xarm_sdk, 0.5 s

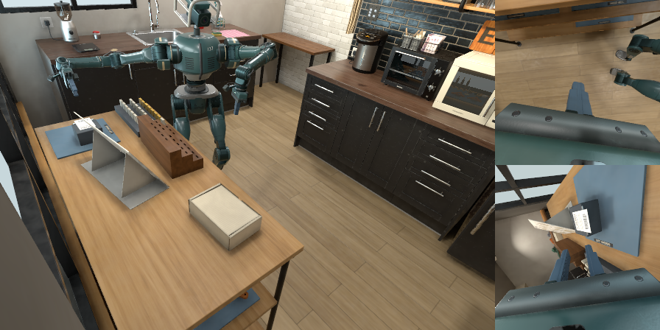R 190 -693 192, 84 31 -45, -42 -16 -89, 30. L 542 118 182, 4 -13 -99, -100 -5 -4, 0. Base. Camera 1877 -274 875, -75 27 -60, 29 95 7
right.set_servo_cartesian([190.2, -692.7, 191.6, -116.7, -0.1, -69.3])
right.set_gripper_position(231)
left.set_servo_cartesian([541.6, 117.6, 181.9, -177.9, -7.7, -87.5])
left.set_gripper_position(0)
base.move(0.0, 0.0, 0.0)

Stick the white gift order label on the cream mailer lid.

right.set_servo_cartesian([190.3, -692.6, 191.9, -116.7, -0.1, -69.3])
left.set_servo_cartesian([541.7, 117.7, 181.8, -177.9, -7.7, -87.5])
left.set_gripper_position(1)
base.move(-6.8, -9.7, 0.7)
